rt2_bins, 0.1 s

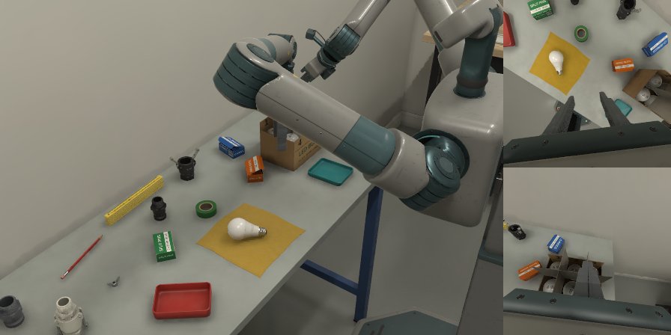R 598 -227 226, 63 -13 -76, -13 -99 6, 0. L 493 87 234, 0 0 -100, 59 -81 0, 62. Base. Camera -82 1171 993, 43 -70 -57, -86 -50 -3

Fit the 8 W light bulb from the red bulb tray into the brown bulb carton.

0 128 129 127 129 127 128 255 128 128 128 128 128 128 132 128 128 128
